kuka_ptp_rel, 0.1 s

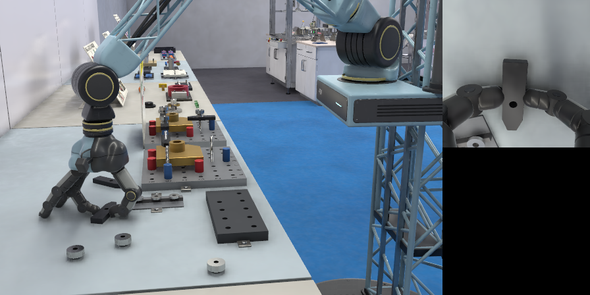R joints -36 55 -9 82 10 43 36, 735 395 3, 1 0 -100, 97 -23 1, 21, tips 0 -26 158, 30 117 162, 0 18 159, -30 118 163. Torso joints 537. Base. Camera 521 1415 427, -4 -96 -27, -100 4 -1

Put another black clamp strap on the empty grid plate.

GRIP(5.6)
SET_index({index_x 0.0, index_y -1.3, index_z -0.1})
SET_middle({middle_x 0.0, middle_y -0.9, middle_z 0.0})
SET_ring({ring_x 0.0, ring_y -1.2, ring_z 1.2})
